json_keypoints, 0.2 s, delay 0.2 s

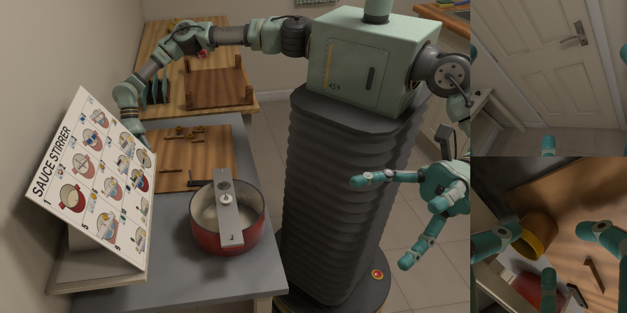R 503 -527 63, 38 46 -80, -92 25 -30, 61, tips 0 -39 147, 33 20 147, -33 19 147. L 518 285 394, 94 -34 -7, -33 -94 7, 142, tips 0 82 147, 71 -41 147, -71 -41 147. Base. Camera 926 350 788, -57 -54 -62, -67 74 -3
{"right": {"points": [457.0, -582.0, 158.9, 540.1, -537.2, 74.6, 465.3, -516.9, 50.6], "thumb": [0.0, -38.6, 146.6], "index": [33.5, 19.5, 146.7], "middle": [-33.1, 19.5, 146.8]}, "left": {"points": [405.1, 326.0, 403.1, 490.7, 209.2, 400.4, 544.7, 361.6, 388.6], "thumb": [0.0, 82.0, 146.6], "index": [71.1, -41.1, 146.5], "middle": [-71.1, -41.0, 146.5]}, "base": [0.0, 0.0, 0.000]}

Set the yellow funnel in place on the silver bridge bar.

{"right": {"points": [460.6, -574.8, 151.7, 544.8, -531.2, 67.6, 469.8, -510.4, 43.0], "thumb": [0.0, -38.3, 146.6], "index": [33.2, 20.2, 146.4], "middle": [-33.2, 19.5, 146.8]}, "left": {"points": [405.1, 326.0, 403.0, 490.7, 209.2, 400.5, 544.7, 361.5, 388.5]}, "base": [-0.1, 0.0, 0.000]}
